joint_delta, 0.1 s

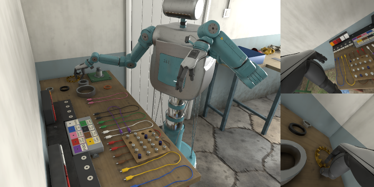R joints -4 33 50 82 23 -52 8, 310 -737 868, 12 -16 -98, 59 -78 20, 10, tips 15 29 124, 15 65 125, 6 44 74. L joints 83 50 -42 113 65 -107 46, 489 265 1215, 0 0 -100, -100 0 0, 96, tips 15 12 123, 21 -106 124, 4 -106 125. Torso joints 355. Base. Camera 1200 580 1578, -69 -53 -49, -62 78 3

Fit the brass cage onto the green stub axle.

R500499499497500503499499t500502500i500499500m500500500 L500499499499499500500500
